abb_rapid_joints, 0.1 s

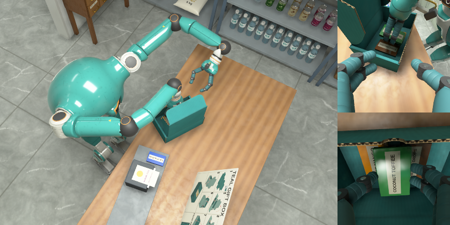R joints 138 5 -80 67 98 -93 22, 426 202 61, 18 -10 -98, 37 93 -2, 51, tips 0 -34 145, 12 34 146, -12 34 147. L joints 86 109 -58 86 159 -92 1, 435 370 159, -5 -79 -61, -100 7 0, 56, tips 0 37 146, 12 -36 147, -12 -36 147. Torso joints 382. Base. Camera 803 -440 1572, -25 37 -89, 79 61 4
T_ROB_R: MoveAbsJ [137.6,5.4,-79.9,66.8,97.6,-93.0,21.6], vmax, fine, tool0;
T_ROB_R: g_MoveTo 50.6;
T_ROB_R: Set_thumb [0.0,-33.9,145.1];
T_ROB_R: Set_index [11.5,33.8,146.4];
T_ROB_R: Set_middle [-11.5,33.7,146.6];
T_ROB_L: MoveAbsJ [86.1,108.9,-58.3,86.3,158.5,-91.6,0.7], vmax, fine, tool0;
T_ROB_L: g_MoveTo 56.2;
T_ROB_L: Set_thumb [0.0,37.3,145.7];
T_ROB_L: Set_index [11.5,-36.4,146.8];
T_ROB_L: Set_middle [-11.5,-35.7,146.7];
Set_torso [382.5];
Set_base [0.0,0.0,0.0];

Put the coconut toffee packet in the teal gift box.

T_ROB_R: MoveAbsJ [135.4,5.9,-81.2,66.8,98.6,-90.5,20.7], vmax, fine, tool0;
T_ROB_R: g_MoveTo 36.2;
T_ROB_R: Set_thumb [0.0,-25.7,143.9];
T_ROB_R: Set_index [11.5,26.9,145.4];
T_ROB_R: Set_middle [-11.5,26.0,145.6];
T_ROB_L: MoveAbsJ [85.9,108.8,-58.5,86.3,158.5,-91.4,0.5], vmax, fine, tool0;
T_ROB_L: g_MoveTo 56.0;
T_ROB_L: Set_thumb [0.0,37.0,145.7];
T_ROB_L: Set_index [11.5,-36.5,146.8];
T_ROB_L: Set_middle [-11.5,-36.0,146.7];
Set_torso [384.1];
Set_base [-0.1,0.1,0.0];
